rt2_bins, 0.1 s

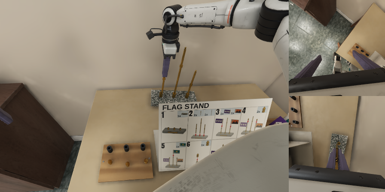R 562 -380 217, 0 0 -100, 87 -50 0, 9. L 399 222 371, 1 -1 -100, 35 -94 1, 128. Base. Head -28 46. Camera 141 -38 603, 61 -33 -72, -47 -88 0

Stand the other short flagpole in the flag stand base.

0 130 127 127 128 128 128 255 128 128 128 128 128 128 0 128 128 128 128 128
